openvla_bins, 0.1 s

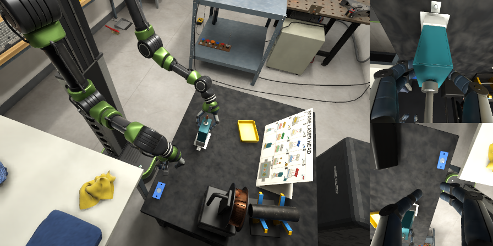R -63 184 839, -4 56 83, -100 -5 -1, 34, tips 0 -26 145, 12 25 146, -12 25 147. L 115 16 1084, -20 87 45, 94 31 -17, 51, tips 0 34 145, 12 -34 147, -12 -34 147. Base. Camera 1054, 4 -56 -83

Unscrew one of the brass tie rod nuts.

128 128 128 128 128 128 68 128 128 128 128 128 128 128 128 128 128 128 128 128 128 128 82 128 126 128 128 130 128 128 130 128 128 128 128
